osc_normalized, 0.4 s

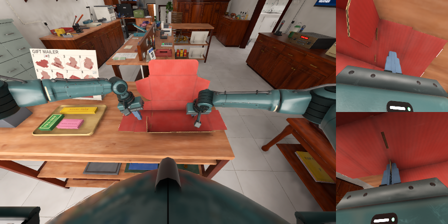R 543 -144 26, 47 1 -88, -2 100 0, 2. L 511 153 34, 5 -24 -97, -1 97 -24, 0. Base. Head 0 46. Camera 108 0 484, 70 0 -71, 0 -100 0

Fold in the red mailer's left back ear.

[0.009, 0.000, -0.006, 0.005, 0.005, -0.004, 1.00, 0.068, 0.061, 0.005, -0.084, 0.039, 0.070, 0.99, 0.000, 0.000, 0.000, 0.000, 0.000]
